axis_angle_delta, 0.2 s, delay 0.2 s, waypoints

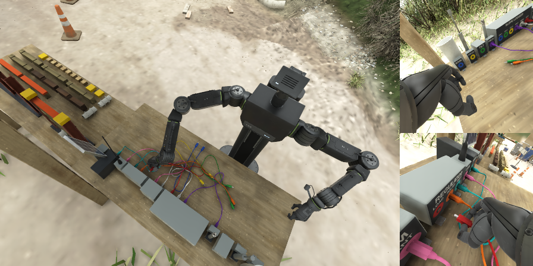R 600 -412 40, 30 14 -94, -4 -99 -16, 3, tips 16 28 89, 15 49 91, 5 38 53, -8 36 47, -18 35 43. L 389 350 173, -2 -26 -97, -100 9 0, 15, tips 14 -20 90, 14 -59 91, 5 -36 62, -8 -34 55, -18 -33 50. Base. Camera 845 -17 1182, -48 -23 -85, -56 82 9

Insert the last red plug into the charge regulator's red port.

right position: 1.1 0.1 -0.8; rotation: 0.05 -0.45 0.89 0.3; gripper: 0.0; thumb: 0.3 2.1 -1.2; index: 0.5 -2.0 -1.5; middle: 0.0 0.0 0.0; ring: 0.0 0.0 0.0; little: 0.1 -0.1 0.1
left position: 0.0 0.1 0.0; rotation: -0.91 -0.40 -0.13 0.1; gripper: 1.6; thumb: 0.0 0.0 0.0; middle: 0.0 0.0 0.0; ring: 0.0 0.0 -0.1; little: 0.0 0.0 0.0
base: -0.1 0.0 0.0
